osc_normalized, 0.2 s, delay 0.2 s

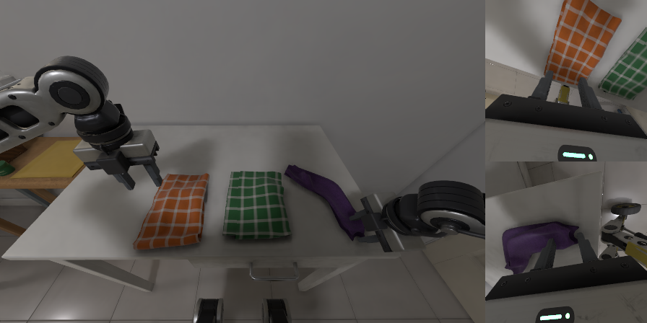R 297 -305 172, 24 2 -97, -97 -7 -24, 42. L 347 223 303, 0 0 -100, 16 -99 0, 49. Base. Head 0 45. Camera 121 0 593, 71 0 -71, 0 -100 0

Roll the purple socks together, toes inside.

[-0.035, -0.131, 0.174, -0.013, 0.132, -0.026, -0.16, 0.000, 0.000, 0.000, 0.000, 0.000, 0.000, 0.11, 0.000, 0.000, 0.000, 0.000, 0.000]
